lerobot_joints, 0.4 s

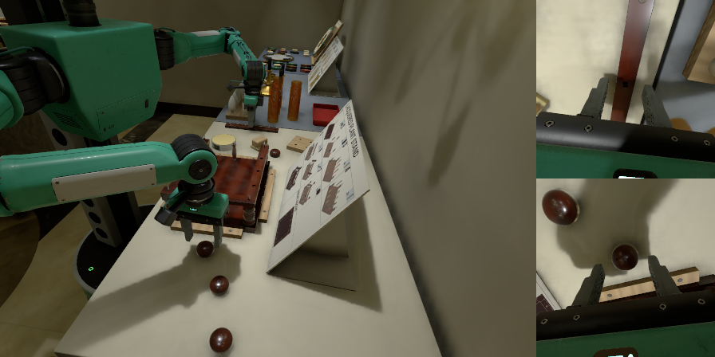R joints 90 52 -95 104 -92 84 -47, 579 -272 46, 0 0 -100, -99 -17 0, 58. L joints 86 81 -95 132 84 -84 -115, 400 371 35, -1 -1 -100, -26 97 0, 45. Torso joints 534. Base. Camera 844 -609 514, -28 76 -58, 93 37 5
{"right_j1.pos": 89.5, "right_j2.pos": 51.7, "right_j3.pos": -95.1, "right_j4.pos": 103.8, "right_j5.pos": -91.6, "right_j6.pos": 84.4, "right_j7.pos": -47.5, "right_grip.pos": 53, "left_j1.pos": 85.7, "left_j2.pos": 81.4, "left_j3.pos": -94.6, "left_j4.pos": 131.5, "left_j5.pos": 84.0, "left_j6.pos": -83.7, "left_j7.pos": -114.6, "left_grip.pos": 41, "t1.pos": 534.2, "forward.pos": 0.0, "left.pos": 0.0, "turn_left.pos": 0.0}

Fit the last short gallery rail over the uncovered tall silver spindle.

{"right_j1.pos": 89.5, "right_j2.pos": 51.7, "right_j3.pos": -95.1, "right_j4.pos": 103.7, "right_j5.pos": -91.6, "right_j6.pos": 84.5, "right_j7.pos": -47.5, "right_grip.pos": 53, "left_j1.pos": 85.5, "left_j2.pos": 81.5, "left_j3.pos": -94.6, "left_j4.pos": 131.6, "left_j5.pos": 83.6, "left_j6.pos": -83.6, "left_j7.pos": -114.7, "left_grip.pos": 41, "t1.pos": 534.2, "forward.pos": 0.0, "left.pos": 0.1, "turn_left.pos": 0.0}
